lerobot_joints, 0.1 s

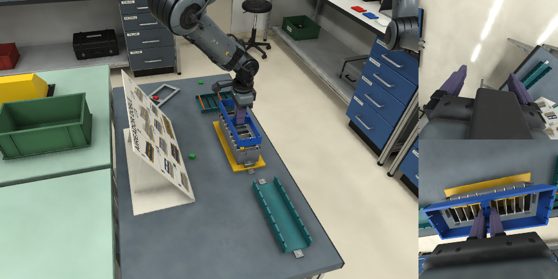R joints 15 75 -119 127 21 -51 10, -9 -308 973, 0 0 -100, -95 32 0, 13. L joints 25 -10 -42 88 22 -115 21, 461 -53 1154, 0 0 -100, 0 -100 0, 94. Torso joints 696. Base. Camera 625 -867 1631, -61 42 -67, 55 83 1
{"right_j1.pos": 14.8, "right_j2.pos": 74.7, "right_j3.pos": -119.2, "right_j4.pos": 127.3, "right_j5.pos": 21.1, "right_j6.pos": -50.6, "right_j7.pos": 9.8, "right_grip.pos": 14, "left_j1.pos": 24.9, "left_j2.pos": -10.3, "left_j3.pos": -41.6, "left_j4.pos": 87.5, "left_j5.pos": 22.4, "left_j6.pos": -114.6, "left_j7.pos": 21.3, "left_grip.pos": 100, "t1.pos": 696.3, "forward.pos": 0.0, "left.pos": 0.0, "turn_left.pos": 0.0}

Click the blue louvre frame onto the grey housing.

{"right_j1.pos": 14.6, "right_j2.pos": 73.7, "right_j3.pos": -118.9, "right_j4.pos": 125.8, "right_j5.pos": 20.5, "right_j6.pos": -49.9, "right_j7.pos": 10.8, "right_grip.pos": 0, "left_j1.pos": 24.9, "left_j2.pos": -10.4, "left_j3.pos": -41.7, "left_j4.pos": 87.5, "left_j5.pos": 22.4, "left_j6.pos": -114.5, "left_j7.pos": 21.3, "left_grip.pos": 100, "t1.pos": 696.5, "forward.pos": 0.0, "left.pos": 0.0, "turn_left.pos": 0.0}
